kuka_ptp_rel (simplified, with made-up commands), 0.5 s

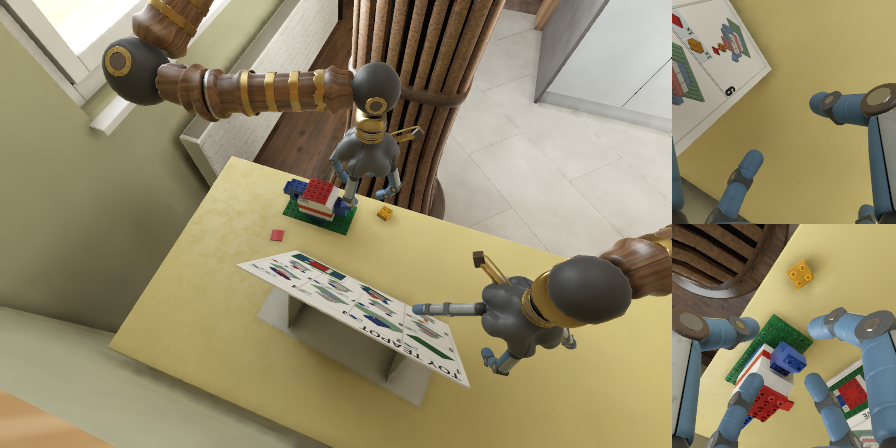R joints 30 63 -111 134 57 -95 116, 352 -1 844, 0 -1 -100, 99 -15 0, 74, tips 0 -47 179, 47 0 179, 0 47 179, -46 0 179. L joints 67 76 -109 112 69 -78 57, 579 341 827, 0 0 -100, -99 -13 0, 76, tips 0 48 179, 145 0 159, 0 -48 178, -146 0 158. Torso joints 354. Base. Camera 785 94 1493, -43 -16 -89, -35 94 0

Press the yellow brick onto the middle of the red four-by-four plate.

R: PTP_REL {A1 -7.71, A2 -8.00, A3 -2.02, A4 -10.60, A5 -7.30, A6 2.30, A7 8.64}
R: GRIP(74.1)
L: PTP_REL {A1 -0.11, A2 -0.07, A3 -0.08, A4 -0.06, A5 -0.12, A6 0.01, A7 0.09}
L: GRIP(75.8)
SET_torso({t1 1.3})
